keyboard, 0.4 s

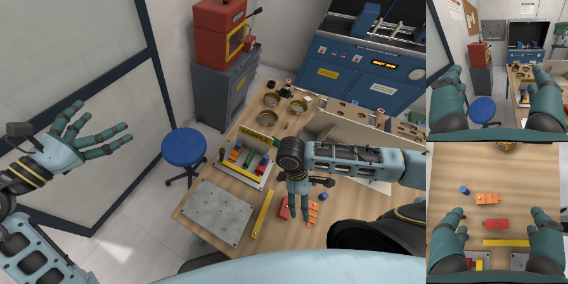R 298 584 195, 44 86 -24, -47 0 -88, 111, tips 19 -64 131, 19 64 131, -19 64 131, -19 -64 131. L -249 299 272, 48 7 87, 88 2 -48, 112, tips 19 66 131, 19 -66 131, -19 -66 131, -19 66 131. Base. Camera 749, 0 81 59, 100 0 0

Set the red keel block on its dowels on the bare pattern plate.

R> f54 x10 thumb 0 4 1 index 0 -6 1 middle 0 -6 1 ring 0 6 1
